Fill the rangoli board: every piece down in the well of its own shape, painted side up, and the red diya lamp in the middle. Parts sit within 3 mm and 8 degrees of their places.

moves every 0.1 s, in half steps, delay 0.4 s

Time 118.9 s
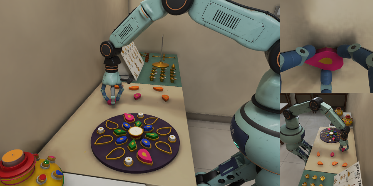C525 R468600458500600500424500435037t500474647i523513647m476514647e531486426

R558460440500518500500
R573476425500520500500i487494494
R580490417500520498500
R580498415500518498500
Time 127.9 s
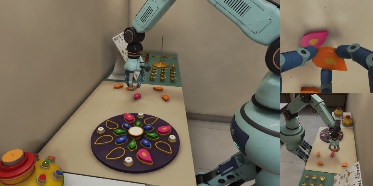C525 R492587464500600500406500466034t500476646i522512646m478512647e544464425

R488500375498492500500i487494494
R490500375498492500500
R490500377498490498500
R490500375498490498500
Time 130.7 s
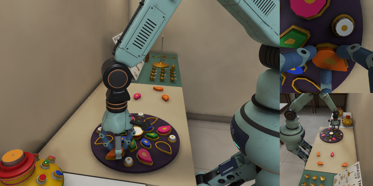C525 R484597367500600500422500438034t500475646i522512646m478512646e536466380

R500488500t500496500i503502500m497502500
R502478504
R509466517500498500500t500498500m498502500
R518460535500496500500t500498500i501501500
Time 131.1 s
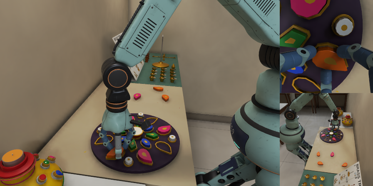C525 R484597367500600500422500438037t500474646i523513646m477513647e536465380

R534468566500494500500
R544480589500492500500i501500500
R551490604500492500500
R553496608502490500500
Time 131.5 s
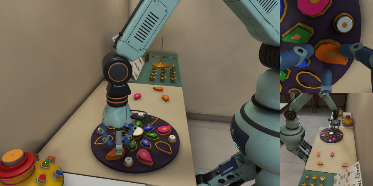C525 R485591370500600500423500437043t500471646i525515646m474515647e540460383

R555500610502490500500
R555500610500492498500
R553500610500492498500
R553500610502490500500
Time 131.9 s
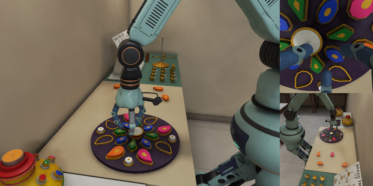C525 R495587390500600500426499432045t500469646i526515646m474515647e547453393

R553500608502490500500
R555500610502492500500
R555500612502492498500
R553500610502490498500
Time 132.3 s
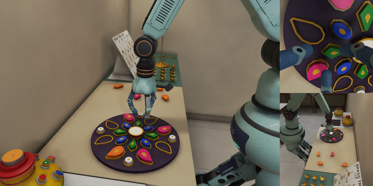C525 R507587414500600499431499427045t500469646i526515646m474515647e552450405

R553502608502490500500
R553502608502492500500
R553506606502492500500
R548512597502490498500
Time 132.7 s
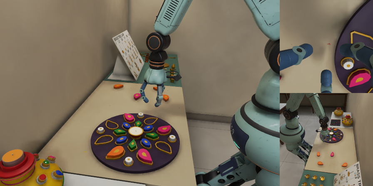C525 R519587438500600499436499423045t500469646i526515646m474515647e557449416

R537524579502490498500
R526534556502492500500
R514532529502494500500
R505524510502494500500
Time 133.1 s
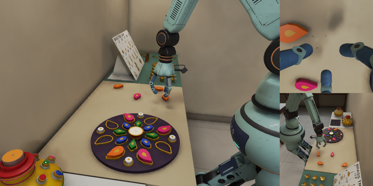C525 R530587459499600500441499419045t500469646i526515646m474515647e560450425

R500514502
hold
hold
hold
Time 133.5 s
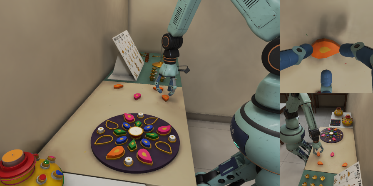C525 R536594472500600500447500415045t500469646i526515646m474515647e560456436

R502510500500498498500
R502520500500496498500
R500522502
R500518502
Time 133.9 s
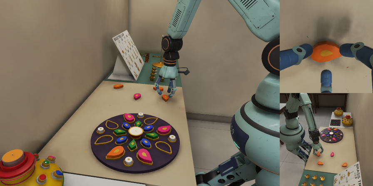C525 R536595472500600500448500415045t500469646i526515646m474515647e560457436

R500510500
hold
hold
R500500500t500504500i497498500m505498500
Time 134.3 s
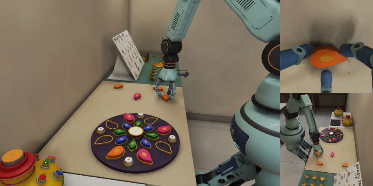C525 R537599473500600500449501414045t500469646i526515646m474515647e558460438

R500502500
Rt500504500i497498500m504497500
R500502500t500504501i497498501m504497500
Rt500499500i500501500m501499499
R500498500t500504498i495498498m506496497
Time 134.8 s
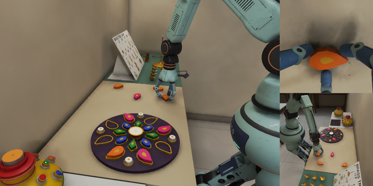C525 R537600472500600501449501414044t500470646i526515646m474515647e558460438

R500490500t500508496i490495495m511493495
R500480498498498500500t500511496i486493494m514492494
R499462490498496500500i487493495m514492494
R498450476500492500500
R492450445500486500500t500508497i491495496m512493495
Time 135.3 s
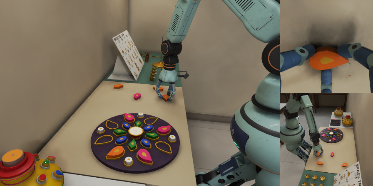C525 R537600472500600500449501414037t500473646i523513646m478513646e558460438

R488462415500484500500t500506498i493497497m510494496
R485478395500482500500i492496497
R484492387500482500500
R482498383498482500500t500508497i490495496m512493495
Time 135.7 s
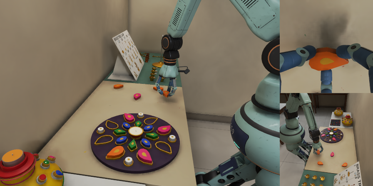C525 R536591468500600500453500412035t500475646i522512646m478513646e561452430

R482500384498482500500t500509497i489494496m513492495
R484500385498482500500i488494495m514492494
R484500385498482500500
R482500385498482500500
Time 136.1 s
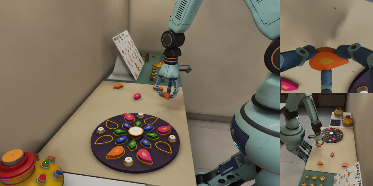C525 R533587445500600501466501406035t500474646i522512646m478513646e561446416

R482500381498482500500
R482500383498482500500
R482502383498482500500
R482506388498482500500
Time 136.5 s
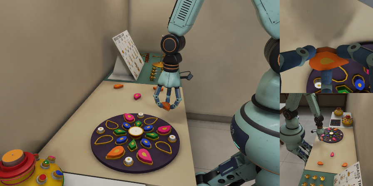C525 R529587419500600501479501402035t500474646i522512645m478513646e560444404

R483510393498482500500
R488518415498482500500
R490526439498482500500
R494528466498486502500t500508497i490496496m511493495
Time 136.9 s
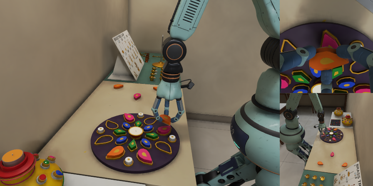C525 R525587397500600501491501400035t500474646i522512645m478513646e559444395

R497522486498490502500t500507498i491497497m510494496
Rt500506498i492497498
R498504498
Ri492497497m509494496
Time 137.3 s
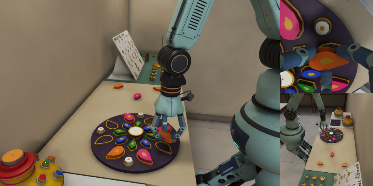C525 R522591377500600500507500400035t500474646i522512645m478513646e553448385

R500500500
hold
R500504502500498500500
R498510502500494500500
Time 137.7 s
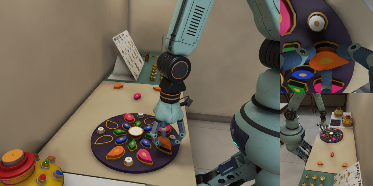C525 R522593376500600500510500401035t500474646i522512646m478513646e551449384

R498512502
R500512500
R502510500
R500508500
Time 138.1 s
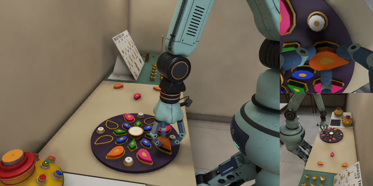C525 R522594376500600500511500401035t500474646i522512646m478513646e550450384

R500506500
hold
hold
hold
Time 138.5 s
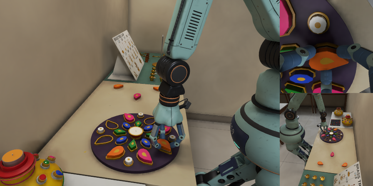C525 R522596376500600500513500401035t500474646i522512646m478513646e549451384

R500498500t500503499i496498499m505497498
Rt500501500i499500500m501500500
R500496500t500498500i502501500m498501500
R500494500t500496500i504502500m497502500
R500488500t500496500m497502500
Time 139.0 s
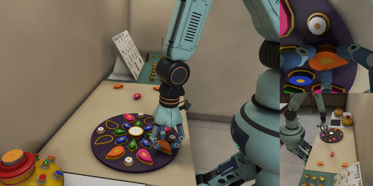C525 R522597376500600500513500401035t500474646i522512646m478513646e548452384

R500480502m497502500
R497468518t500498500i502501500
R491460540500498500500i501501500
R481466569500496500500
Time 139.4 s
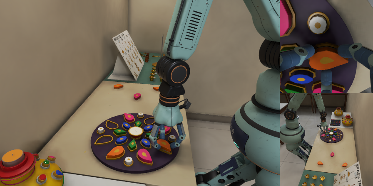C525 R522595376500600500513500401042t500470646i525514646m475515647e550451384

R476480595500494498500i501501500m499500500
R472490610500494498500
R470498614502494500500
R470500616502494502500
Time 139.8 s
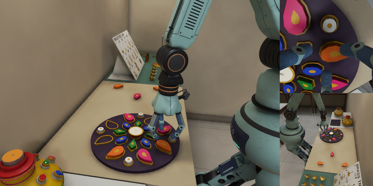C525 R520588385500600500514500401046t500469646i527515646m473516647e555446390

R472500616502494500500
R472500620502494500500
R470502618502494500500
R470502618502496500500
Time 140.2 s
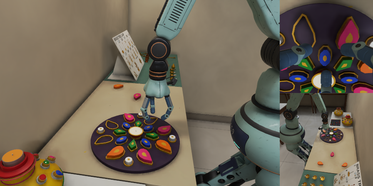C525 R514587409500600499519499402048t500469646i528516646m472516647e554447401

R472500618502494500500
R472500616502494500500
R472502614502494502500
R472506612502494502500
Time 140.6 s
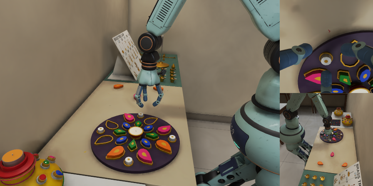C525 R508587432500600499522499403048t500469646i528516646m472516647e552451410

R475514603502496500500
R478526583502496500500
R484534555502494500500
R492532532
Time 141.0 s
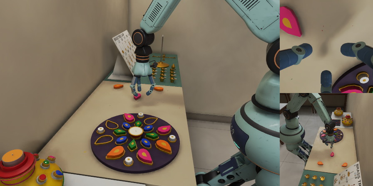C525 R501587461500600499527499404048t500469646i528516646m472516647e548461426

R497522512500498502500
R500512502500498502500
hold
hold
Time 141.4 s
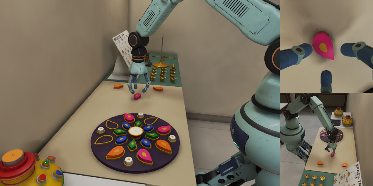C525 R498593474501600500531500405048t500469646i528516646m472516647e545469433

hold
R498512500500498500500
R496522500500496500500
R498522500
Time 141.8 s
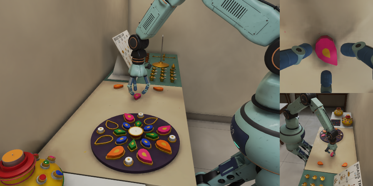C525 R498595475500600500531500405048t500469646i528516646m472516647e545471435

R500516500
R500510500
hold
hold
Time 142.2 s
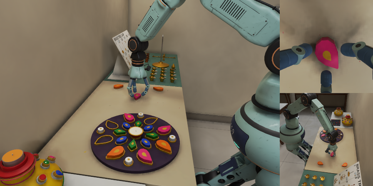C525 R498598475500600500533500406048t500469646i528516646m472516647e544473435

hold
Rt500504500i496498500m505498500
R500502500
Rt500504500m505497500
R500502500t500504501i496498501m505497500
Rt500504501m505497500
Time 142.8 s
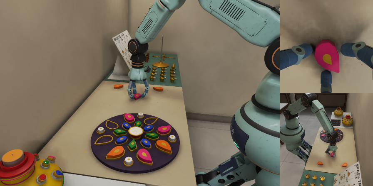C525 R498600475500600500533500406046t500469646i527516646m473515647e543474436

R500498500t500501500i499499500m501500500
R500488500t500504498i495497498m506497498
R500476496t500508496i489494495m511494495
R495458486500504500500t500510496i487493494m512493494
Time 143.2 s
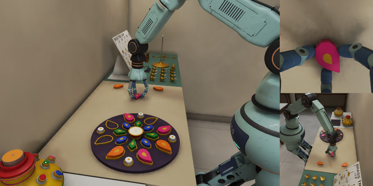C525 R498600475500600500533500406038t500473647i524514647m478513647e543475436

R490444467500510500500t500507497i490494495m509494495
R481452433500518500500i490494496m509495496
R471466402500522500500
R466482385500524498500
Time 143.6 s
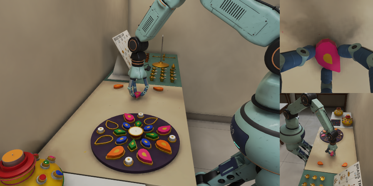C525 R498597474500600500533500405035t500475646i523513647m479512647e544473435

R464494381500524498500
R464500379498524500500t500508497i488493495m511495496
R464500379498524500500t500510497i487492495m512494495
R462500377498524500500t500508497i488493495m511495496
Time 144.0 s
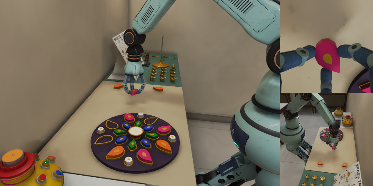C525 R491587454500600501517501401035t500475646i523513646m479512646e544463422

R464500379498524500500t500509496i487492494m512494495
R464500379500524500500t500510496i486492494m513493494
R464502377500524500500
R464504379498524500500
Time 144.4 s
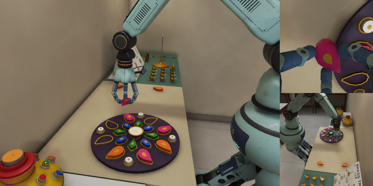C525 R483587427500600500498500400034t500475646i523513646m479512646e541462409

R468508388498524500500
R472516406498524500500
R479524428498524502500
R487528457498520502500t500508497i488493495m510495496
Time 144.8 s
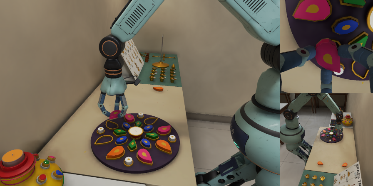C525 R475587400500600501480501402034t500475646i523513646m480512646e537464396

R495522484500514500500t500506498i490494496m508496497
R498512496
R500504500
hold
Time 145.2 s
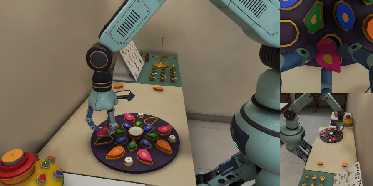C525 R470592384500600500464500407034t500475646i523513646m480512646e533469389

hold
R496504502
R494510502
R498514502
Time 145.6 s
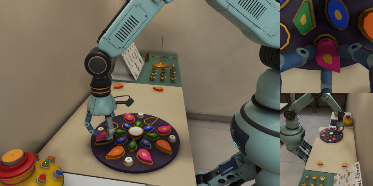C525 R470594384500600501461501408034t500475646i523513646m479512646e532470388

R500514500
R500510500
R500508500
hold
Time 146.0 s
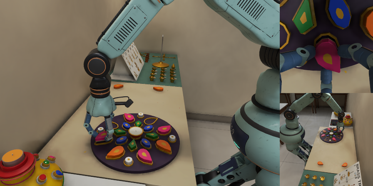C525 R469596384500600500461500408034t500475646i523513646m479512646e531472388

R500502500
hold
hold
R500500500t500503499i495497498m504498499
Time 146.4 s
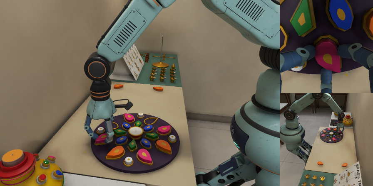C525 R469597384500600500461500408034t500475646i523513646m479512646e530473388

R500498500t500501500i499500500m501500500
R500496500t500498500i502501500m498501500
R500494500t500496500i503502500m496502500
R500488500t500495500i504502500
R502480502t500497500i503501500m496502500
R509466517t500498500i501501500m497502500
R518458535
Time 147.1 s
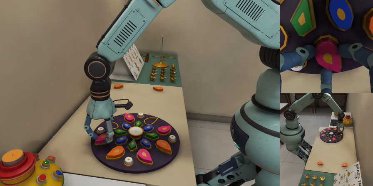C525 R469597384500600500461500408038t500473646i525514647m478513647e531472388

R532464564t500499500m498501500
R544478589
R551490602
R555498608500500500500
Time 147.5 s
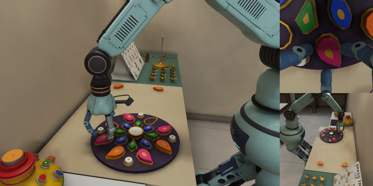C525 R470592385500600500461501408045t500469646i528516647m474515647e533469389

R555500608
R553500608
R555500608
R555500610
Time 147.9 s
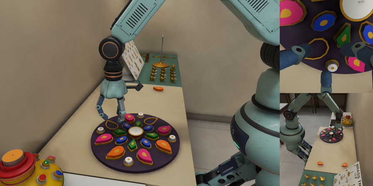C525 R481587406500600500461500408047t500468646i527516647m472516647e541460401

R555500606
R555500608
R555500610
R555502608
